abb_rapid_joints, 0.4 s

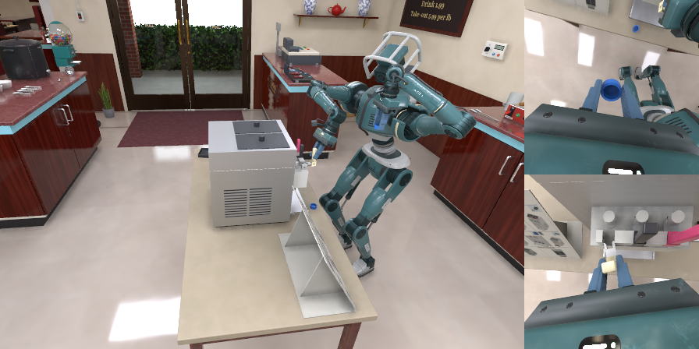R joints 105 -7 -100 76 80 -80 85, 509 119 299, 46 0 -89, 0 -100 0, 17. L joints 137 63 -95 107 122 -115 36, 341 298 496, 5 -2 -100, -26 -97 1, 34. Torso joints 362. Base. Camera 1251 1161 944, -36 -78 -52, -92 40 3
T_ROB_R: MoveAbsJ [105.2,-7.0,-99.5,76.0,80.0,-79.6,85.0], vmax, fine, tool0;
T_ROB_R: g_MoveTo 17.2;
T_ROB_L: MoveAbsJ [137.3,63.2,-94.5,107.3,122.4,-115.4,36.2], vmax, fine, tool0;
T_ROB_L: g_MoveTo 33.8;
Set_torso [362.0];
Set_base [0.0,0.0,0.0];

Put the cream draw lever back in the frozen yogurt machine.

T_ROB_R: MoveAbsJ [104.9,-9.0,-99.7,72.1,80.2,-81.1,86.6], vmax, fine, tool0;
T_ROB_R: g_MoveTo 0.0;
T_ROB_L: g_MoveTo 0.4;
Set_base [0.1,0.0,0.0];
